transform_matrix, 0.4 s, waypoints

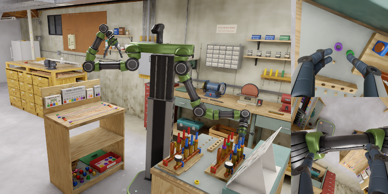R 144 -378 1553, 0 0 -100, 39 -92 0, 126, tips 0 -75 146, 12 74 147, -12 74 147. L 150 723 936, 0 -1 -100, 100 -9 0, 36, tips 0 27 145, 12 -26 146, -12 -26 147. Base. Camera 1864 570 1733, -90 -33 -27, -35 93 3
right matrix: 0.922 0.386 0.002 0.144 0.386 -0.922 0.005 -0.378 0.003 -0.004 -1.000 1.553; gripper: 0.126; thumb: 0.000 -0.075 0.146; index: 0.012 0.074 0.147; middle: -0.012 0.074 0.147
left matrix: 0.088 0.996 0.002 0.150 0.996 -0.088 -0.009 0.723 -0.009 0.003 -1.000 0.936; gripper: 0.036; thumb: 0.000 0.027 0.145; index: 0.012 -0.026 0.146; middle: -0.012 -0.026 0.147
base: 0.000 0.000 0.000

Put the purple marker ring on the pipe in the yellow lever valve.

right matrix: 0.922 0.387 0.002 0.144 0.387 -0.922 0.004 -0.379 0.003 -0.003 -1.000 1.553
left matrix: 0.081 0.997 0.007 0.149 0.997 -0.081 -0.001 0.733 0.000 0.007 -1.000 0.905; thumb: 0.000 0.026 0.145; index: 0.012 -0.025 0.146; middle: -0.012 -0.026 0.146
